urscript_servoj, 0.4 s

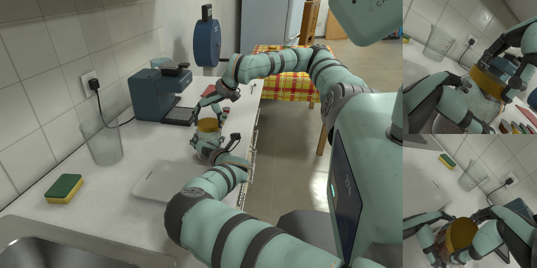R joints 17 94 -2 133 94 -82 77, 410 -334 129, -1 1 -100, 100 -2 -1, 65, tips 13 2 105, 19 80 106, 3 79 105. L joints 90 -8 -97 73 3 -64 -147, 417 -339 70, 11 -98 -17, -99 -11 -1, 78, tips 14 12 102, 19 -81 106, 5 -78 107. Torso joints 255. Camera 219 335 517, 26 -81 -52, -96 -28 -5
servoj([0.3045, 1.6493, -0.0339, 2.3201, 1.6466, -1.4346, 1.3468]) # right
rq_move(48) # right
set_thumb([0.013, 0.002, 0.105]) # right
set_index([0.019, 0.080, 0.106]) # right
set_middle([0.003, 0.079, 0.105]) # right
servoj([1.5691, -0.1344, -1.6852, 1.2678, 0.0505, -1.1171, -2.5666]) # left
rq_move(7) # left
set_thumb([0.014, 0.012, 0.102]) # left
set_index([0.019, -0.081, 0.106]) # left
set_middle([0.005, -0.078, 0.107]) # left
set_torso([0.255])

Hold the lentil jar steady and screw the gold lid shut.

servoj([1.0003, 1.5218, -0.7039, 2.3594, 1.9193, -2.2719, 2.6451]) # right
rq_move(96) # right
set_thumb([0.015, 0.040, 0.099]) # right
set_index([0.017, 0.052, 0.104]) # right
set_middle([0.003, 0.066, 0.104]) # right
servoj([1.5676, -0.1362, -1.6862, 1.2609, 0.0561, -1.1060, -2.5658]) # left
rq_move(55) # left
set_thumb([0.013, -0.007, 0.105]) # left
set_index([0.017, -0.054, 0.107]) # left
set_middle([0.004, -0.060, 0.104]) # left
